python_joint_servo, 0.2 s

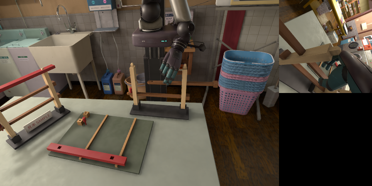R joints -23 37 17 125 84 -48 -66, 426 127 199, 1 -41 -91, 100 1 0, 29, tips 15 25 125, 23 69 126, 6 68 125, -10 40 66, -21 39 60. Torso joints 823. Base. Camera 1118 176 590, -81 -22 -55, -21 97 -8
arm.servo_j([-0.400, 0.640, 0.297, 2.188, 1.468, -0.842, -1.157])
arm.gripper.move(0.029)
arm.move_thumb(0.015, 0.025, 0.125)
arm.move_index(0.023, 0.069, 0.126)
arm.move_middle(0.006, 0.068, 0.125)
arm.move_ring(-0.010, 0.040, 0.066)
arm.move_little(-0.021, 0.039, 0.060)
torso.move(0.823)
base.move(0.000, 0.000, 0.000)

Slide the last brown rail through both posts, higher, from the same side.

arm.servo_j([-0.402, 0.678, 0.288, 2.182, 1.445, -0.845, -1.118])
arm.move_index(0.022, 0.069, 0.125)
arm.move_middle(0.006, 0.069, 0.126)
arm.move_ring(-0.010, 0.040, 0.067)
